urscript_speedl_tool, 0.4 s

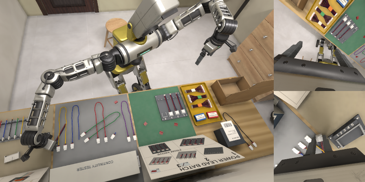R -406 893 109, -1 100 -3, -95 0 30, 23. L 435 609 554, 0 100 0, -79 0 -61, 110. Base. Camera 914, 7 88 47, 100 -8 0

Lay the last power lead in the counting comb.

speedl(in_tool([0.023, 0.000, -0.004, 0.01, 0.04, 0.00]), a=5) # right
rq_move(254) # right
speedl(in_tool([0.000, 0.000, 0.000, 0.00, 0.00, 0.00]), a=5) # left
rq_move(0) # left
set_base([0.000, 0.000, 0.000])
